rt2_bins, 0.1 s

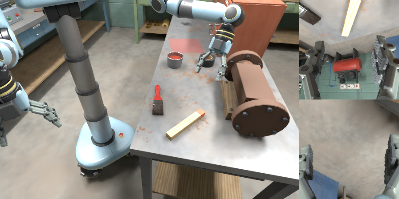R 516 -241 1099, 0 0 -100, 0 100 0, 104. L 565 380 1066, 15 -46 -87, 96 27 2, 75. Camera 919 -129 1480, -61 39 -69, 55 84 -1

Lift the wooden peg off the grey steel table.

0 128 128 128 128 128 128 0 132 126 128 125 128 130 71
